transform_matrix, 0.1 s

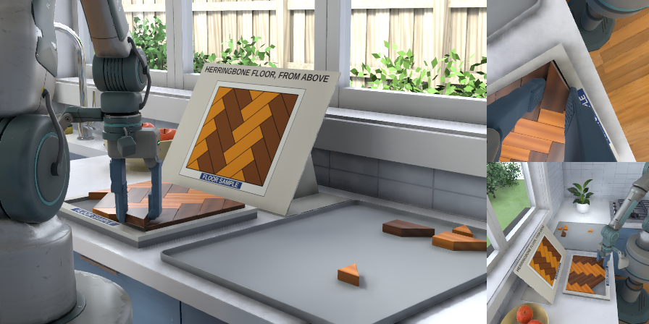R 289 320 40, 0 0 -100, -85 52 0, 38. Base. Camera -115 -853 379, 47 86 -20, 88 -48 -1
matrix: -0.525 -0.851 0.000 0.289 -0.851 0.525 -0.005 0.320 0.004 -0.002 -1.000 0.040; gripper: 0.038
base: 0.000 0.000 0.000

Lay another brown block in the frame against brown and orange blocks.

matrix: -0.525 -0.851 0.000 0.289 -0.851 0.525 -0.004 0.320 0.004 -0.002 -1.000 0.040; gripper: 0.049
